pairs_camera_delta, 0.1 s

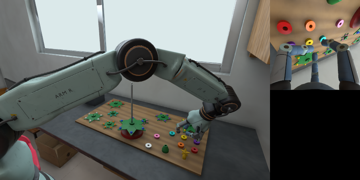R 230 193 669, -30 64 70, -48 -74 47, 30, tips 0 -12 132, 25 14 147, -25 14 146. Base. Camera 482, 0 -93 -36

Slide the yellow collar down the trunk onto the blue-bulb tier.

position x=+12 y=+2 z=-1 rotation rx=+0.2 ry=+0.4 rz=-0.3 grip=+1 thumb thumb_x=+0 thumb_y=+0 thumb_z=+0 index index_x=-1 index_y=+0 index_z=+0 middle middle_x=+1 middle_y=+0 middle_z=+1 | base forward=+0 left=+0 turn_left=+0.0
